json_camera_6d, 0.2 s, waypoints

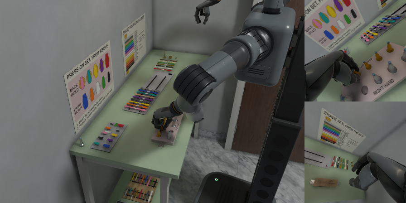R 296 -479 1553, 1 84 54, -75 -35 56, 22, tips 17 28 124, 25 66 125, 6 66 124, -13 40 66. L 46 116 1214, -4 81 59, 93 24 -27, 6, tips 17 -36 124, 25 -60 125, 6 -57 124, -14 -42 56. Base. Camera 790, 0 -84 -54
{"right": {"position": [0.296, -0.479, 1.553], "rotation": [-0.661, 0.410, -0.628, -0.750, -0.351, 0.561], "gripper": 0.022, "thumb": [0.017, 0.028, 0.124], "index": [0.025, 0.066, 0.125], "middle": [0.006, 0.066, 0.124], "ring": [-0.013, 0.040, 0.066]}, "left": {"position": [0.046, 0.116, 1.214], "rotation": [0.363, -0.537, 0.762, 0.931, 0.242, -0.273], "gripper": 0.006, "thumb": [0.017, -0.036, 0.124], "index": [0.025, -0.060, 0.125], "middle": [0.006, -0.057, 0.124], "ring": [-0.014, -0.042, 0.056]}, "base": [0.000, 0.000, 0.000]}

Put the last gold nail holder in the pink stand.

{"right": {"position": [0.296, -0.479, 1.553], "rotation": [-0.656, 0.411, -0.633, -0.755, -0.346, 0.557], "gripper": 0.023, "thumb": [0.017, 0.027, 0.124], "index": [0.025, 0.066, 0.125], "middle": [0.006, 0.066, 0.124], "ring": [-0.013, 0.040, 0.066]}, "left": {"position": [0.046, 0.116, 1.214], "rotation": [0.363, -0.531, 0.766, 0.931, 0.240, -0.275], "gripper": 0.014, "thumb": [0.017, -0.030, 0.124], "index": [0.025, -0.065, 0.125], "middle": [0.006, -0.064, 0.124], "ring": [-0.013, -0.042, 0.058]}, "base": [0.000, 0.000, 0.001]}
